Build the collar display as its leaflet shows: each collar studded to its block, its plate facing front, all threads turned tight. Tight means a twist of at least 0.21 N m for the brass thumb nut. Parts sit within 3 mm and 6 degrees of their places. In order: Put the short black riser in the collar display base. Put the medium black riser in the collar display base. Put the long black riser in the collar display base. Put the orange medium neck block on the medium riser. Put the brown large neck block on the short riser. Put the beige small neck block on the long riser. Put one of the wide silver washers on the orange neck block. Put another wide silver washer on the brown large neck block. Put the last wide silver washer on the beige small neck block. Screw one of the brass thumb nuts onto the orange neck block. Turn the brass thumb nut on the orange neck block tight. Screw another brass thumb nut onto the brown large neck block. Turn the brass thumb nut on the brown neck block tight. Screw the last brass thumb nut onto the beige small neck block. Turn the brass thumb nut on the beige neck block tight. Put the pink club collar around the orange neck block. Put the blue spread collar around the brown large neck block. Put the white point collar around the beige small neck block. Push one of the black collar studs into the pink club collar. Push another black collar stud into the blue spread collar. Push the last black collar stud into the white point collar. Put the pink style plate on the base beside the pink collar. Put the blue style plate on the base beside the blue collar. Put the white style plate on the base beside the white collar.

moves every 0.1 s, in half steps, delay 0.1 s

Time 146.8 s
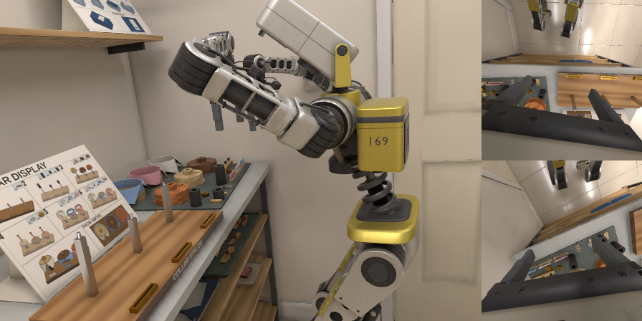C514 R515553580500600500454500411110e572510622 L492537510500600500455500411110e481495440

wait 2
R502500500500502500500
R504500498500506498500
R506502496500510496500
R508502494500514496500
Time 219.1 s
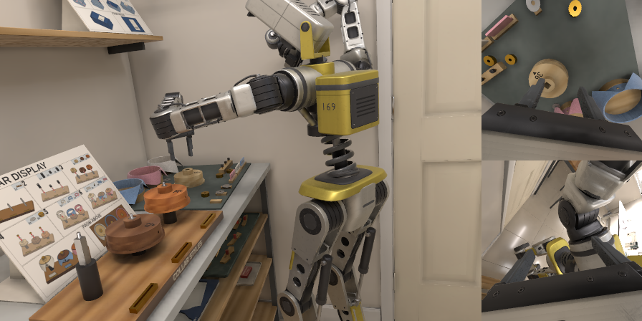C514 R573514597565564460529430435110e604452617 L438579602499600502417500444064e445532526

L503530560
L501538524
L498528502
L498510500
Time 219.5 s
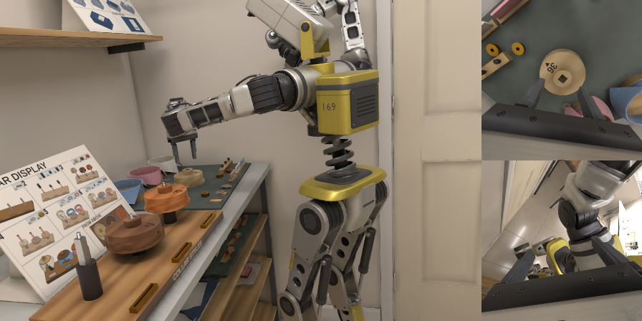C514 R573514597565564460529430435110e604452617 L439586612501600500418500443064e450534541

hold
hold
L500514498
L500528496
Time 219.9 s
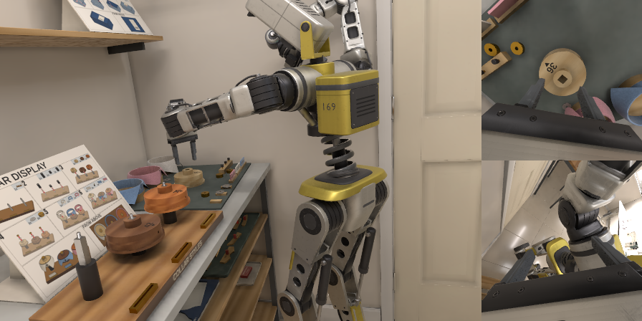C514 R573514597565564460529430435110e604452617 L439586613500600500418500443064e450535541

L500538498
L500538498
L502536500
L500528500e502506502
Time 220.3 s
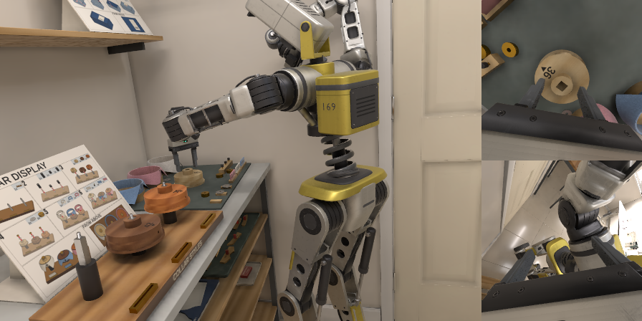C514 R573514597565564460529430435110e604452617 L439594612500600500418500443064e451538541

L500516500e500500502
hold
hold
L500500500500500500460
L500500500500500500460
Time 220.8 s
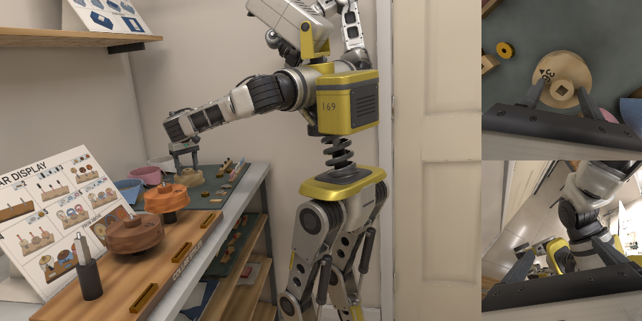C514 R573514597565564460529430435110e604452617 L439597612500600500417500444064e451539541

L500500500500500500460
L500500500500500500490
L500496500498500500490
L500478496498500500490
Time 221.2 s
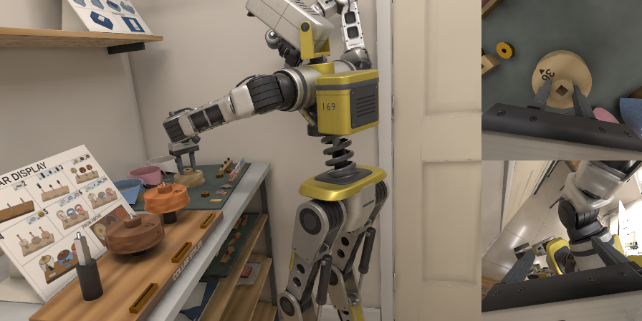C514 R573514597565564460529430435110e604452617 L439597612500600500417501444042e451539541

L499458488
L493448456502502502500
L492448424502506500500
L491452406500506498500
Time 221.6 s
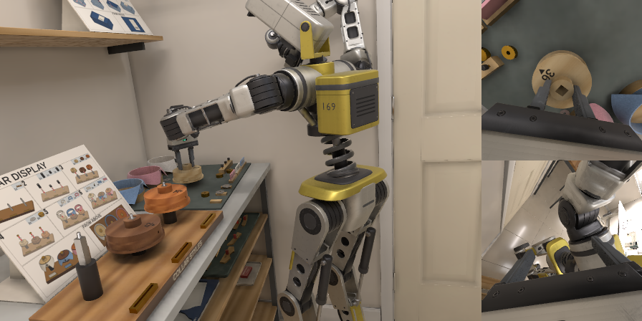C514 R573514598565564459529430435110e604452617 L438590608500600500417500444042e448537536

L490456402498506498500
L490458402498506500500
L488456401500506500500
L488456401500506498500
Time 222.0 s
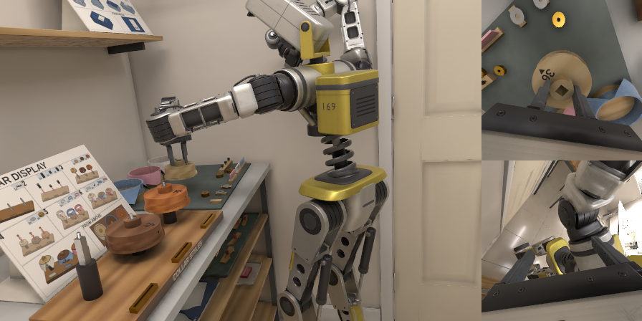C514 R573514597565564459529430435110e604452617 L436580587500600500415500448042e444533516

L490456402500506498500
L490458402498506500500
L490458400498506500500
L488456401500506500500
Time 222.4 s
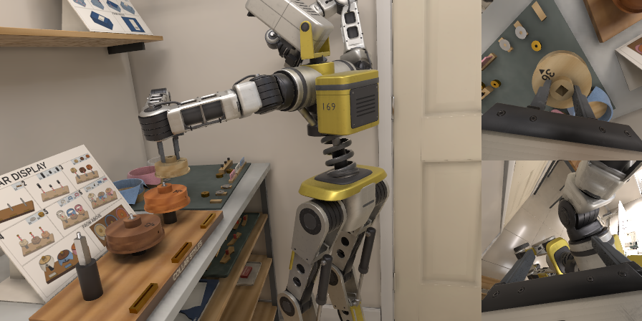C514 R573514597565564459529430435110e604452617 L433571565500600500412500452042e445527495

L488456403500506500500
L490456402498506500500
L490458402498506498500
L488462403500506498500
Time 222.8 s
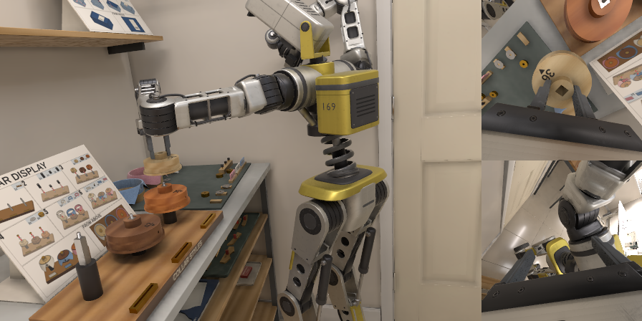C514 R573514597565564459529430435110e604452617 L431561544500600500410500456042e452520476

L488468401500506500500
L488474399500506502500e558478435
L488480397500506500500e561482442
L488488395500506500500e561486448
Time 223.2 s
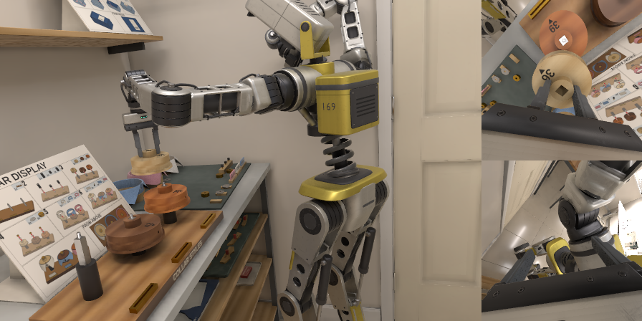C514 R573514597565564460529430435110e604452617 L428554522500600500408500460042e464514461

L488492395498506500500
L488492395498506500500
L490492394498508500500
L490492394500508500500
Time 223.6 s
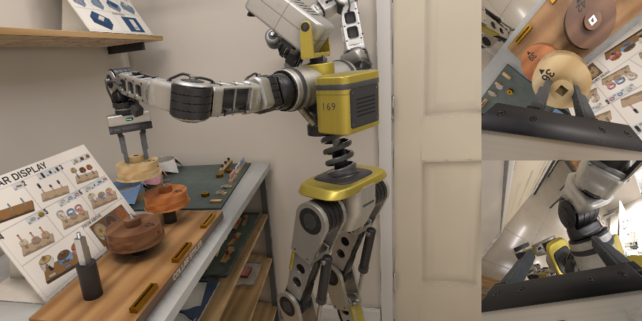C514 R573514597565564460529430435110e604452617 L425552498500600500406500465042e477511451

L488490397500506500500
L488492397498506500500
L488492395498506500500
L488492395500506500500
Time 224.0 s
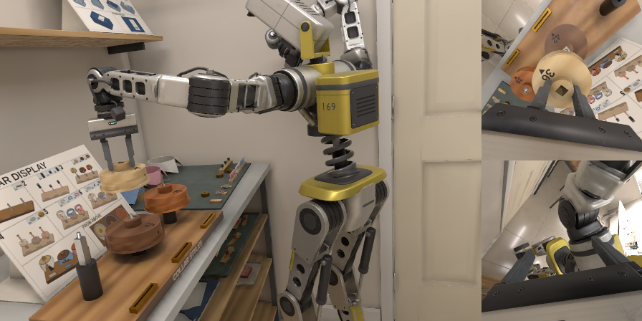C514 R573514597565564460529430435110e604452617 L422551475500600500405501470042e486509446

L488492395500506500500
L488492395498506502500
L488492395498508502500
L488492395498508500500
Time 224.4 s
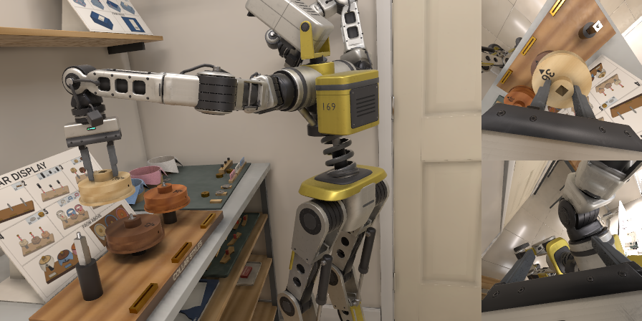C514 R573514597565564460529430435110e604452617 L419549452500600501403500475042e490508445

L488492397498506500500
L486494401498506500500
L489500409498506500500
L493518442
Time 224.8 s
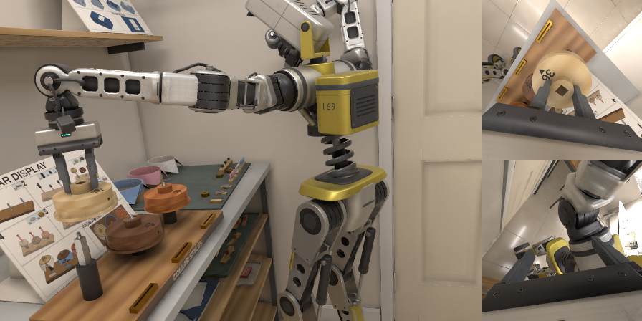C514 R573514597565564460529430435110e604452617 L416548429500600501402501480042e484507447

L495530478
L498522498
L500506502500502500500
hold
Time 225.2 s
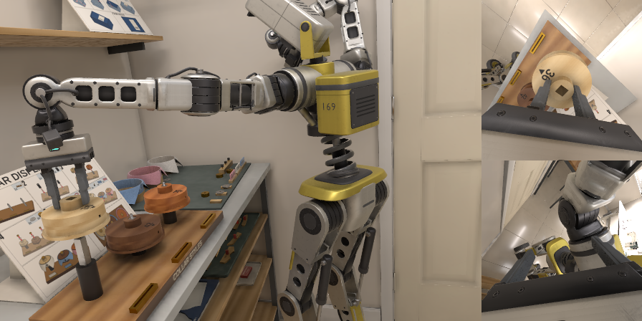C514 R573514597565564460529430435110e604452617 L415553421500600500402500481042e481509449

hold
L496514502502500502500
L494528502
L496534502
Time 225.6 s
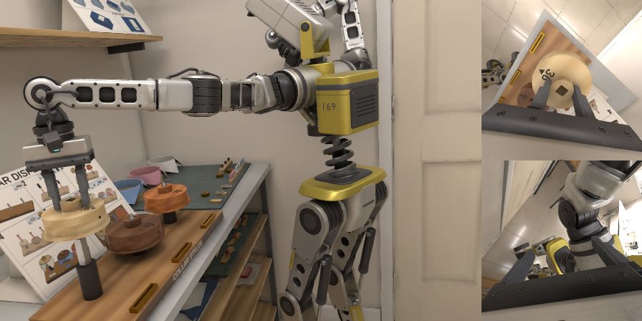C514 R573514597565564460529430435110e604452617 L415554421500600500402500482042e481510448

L498536502
L500548500
L500562500
L500558500
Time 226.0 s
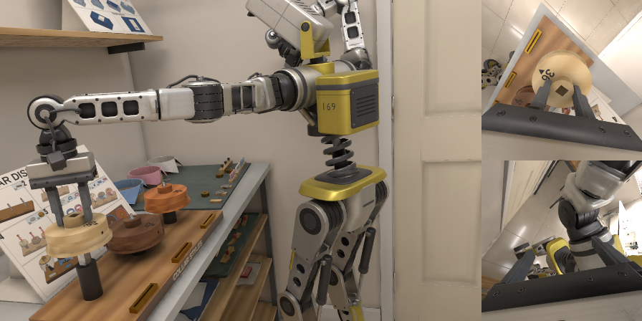C514 R573514597565564460529430435110e604452617 L415563421500600501402500482042e482513448

L500542500
L500520500
L500506500500500500515
hold
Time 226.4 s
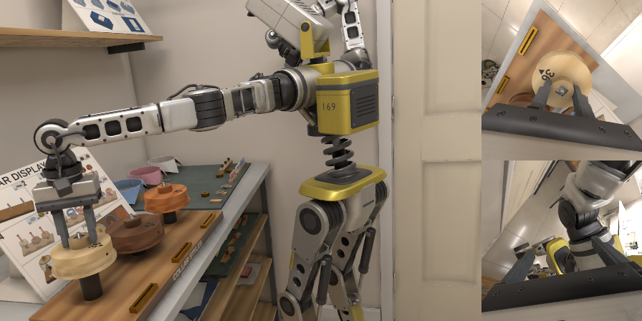C514 R573514597565564460529430435110e604452617 L415573421500600501402500482042e482517447

hold
hold
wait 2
L500476500
L502452504
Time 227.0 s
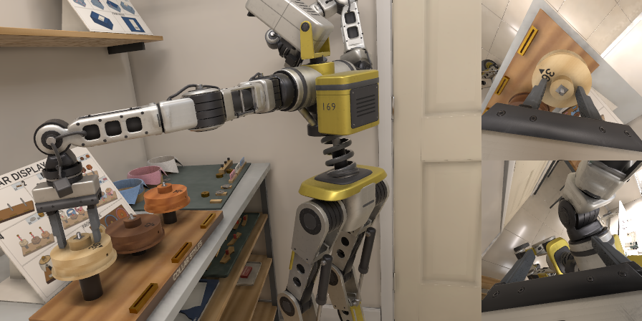C514 R573514597565564460529430435110e604452617 L415573421500600501402500482057e482517447

L508442528500494500500
L513446555500488500500
L521468581500482500500
L526494599500478500484
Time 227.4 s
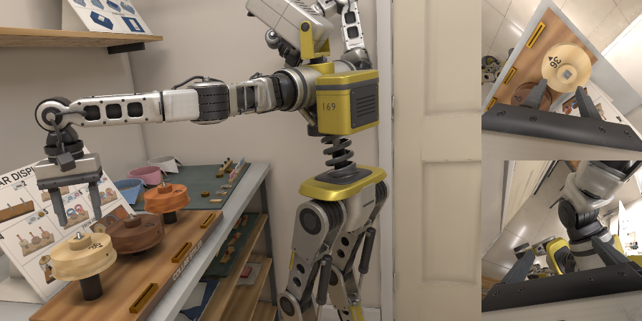C514 R573514597565564460529430435110e604452617 L416562427499600501403499477057e486512446

L528506609502478498500
L528506611502476498500e527510490
L528506611502476500500e514506495
L526506611502476500500e508504498
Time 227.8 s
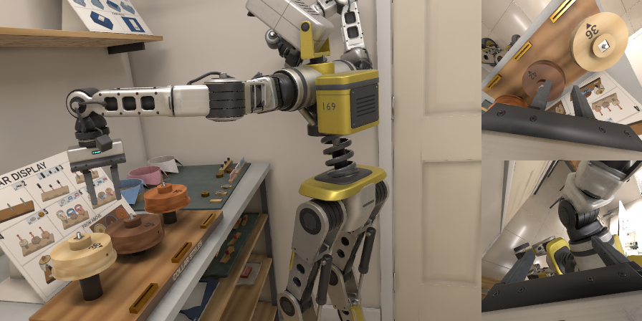C514 R573514597565564460529430435110e604452617 L422561450499600500408499461041e494512442

L528506609502476498500
L526506611502478498500
L526508611502478500500
L528506611502476500500
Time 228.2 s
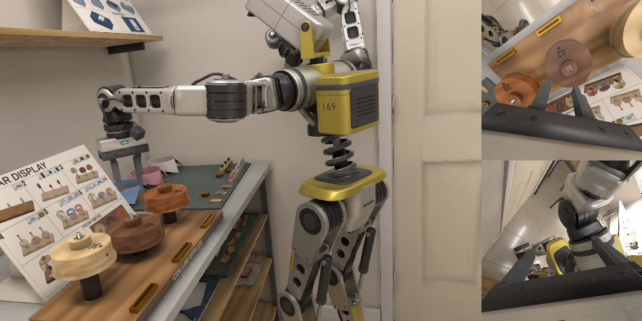C514 R573514597565564460529430435110e604452617 L429562473499600500416499446041e494512443

L528506609502476498500
L526506609502476498500e451508519
L526506609502476500500
L526506609500478500500
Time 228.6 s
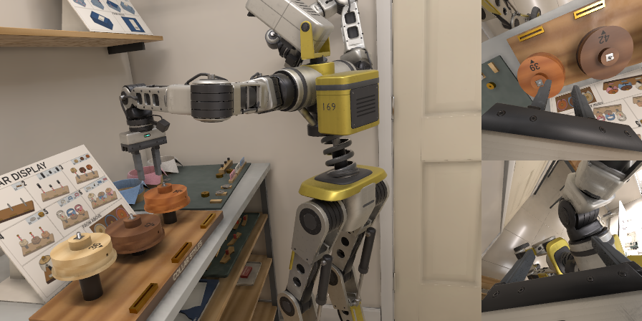C514 R573514597565564460529430435110e604452617 L435564497500600500427500431041e486513446

L528512609500478500500
L528520607502476500500
L526528603502476500500
L528536601502478498500
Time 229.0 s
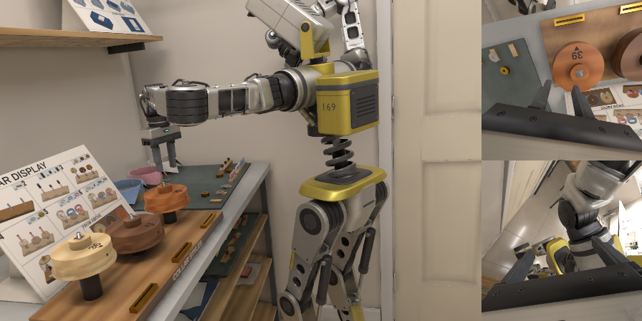C514 R573514597565564460529430435110e604452617 L442566521499600500440499420041e471514455

L536542596500478498500
L543544592500478500500
L553544585502478500500
L561544579502478500500
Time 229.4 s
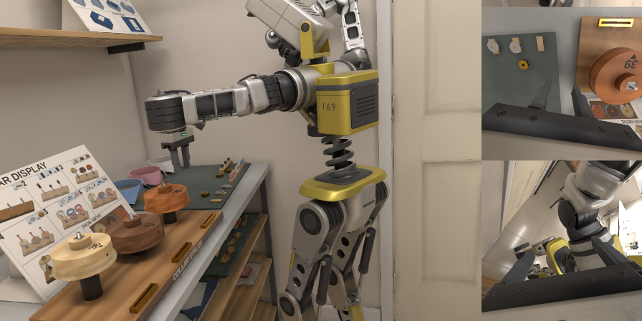C514 R573514597565564460529430435110e604452617 L449575542500600499454499411041e456519471

L567544576500478500500e459528583
L569544576500478500500e463528592
L564544574502480500500
L558546565502482500500
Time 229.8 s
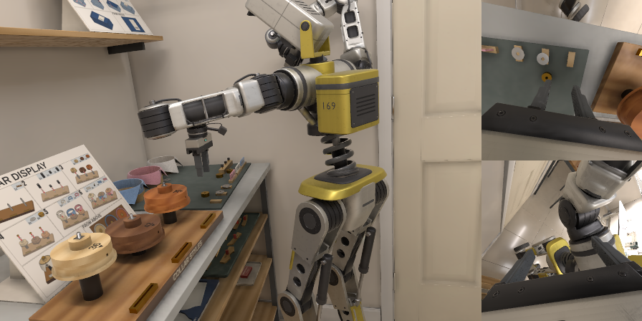C514 R573514597565565460529430435110e604452617 L464585560500600499470499405041e447526490

L538546540500488500500
L517544515500494500500
L502526502
hold
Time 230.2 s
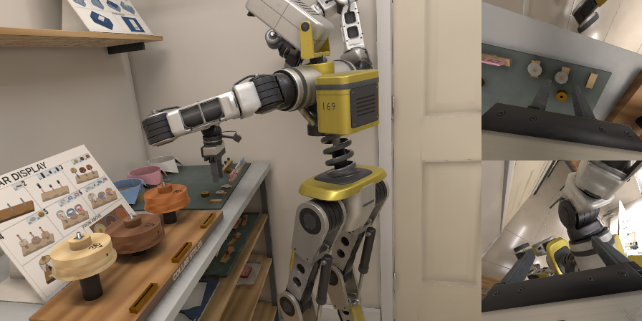C514 R573514597565564460529430435110e604452617 L473595569500600499479499402041e445533503

L500500500
hold
L500500500
hold
L500504500
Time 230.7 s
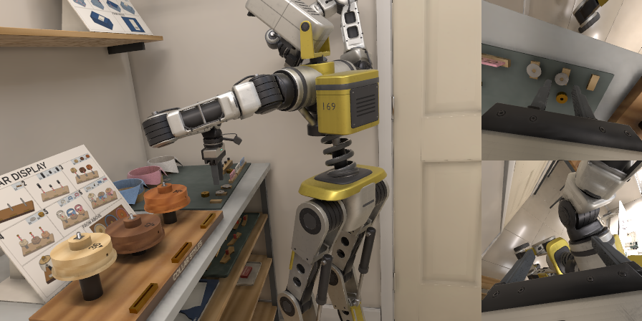C514 R573514597565564460529430435110e604452617 L473596569500600500479500402041e445534503

L500520500
L500538500
L500544500
L500538500
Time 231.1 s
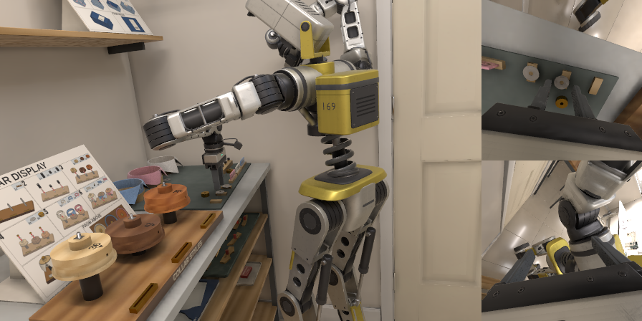C514 R573514597565564460529430435110e604452617 L473602569500600500479500402041e445535503

L500522500
hold
hold
L500500500502500500460
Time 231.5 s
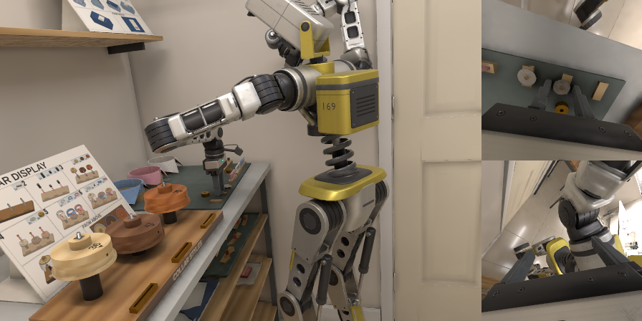C514 R573514597565564460529430435110e604452617 L473606569500600500479500402041e446538504

hold
L500500500500500500500
hold
L500496500
L498480498
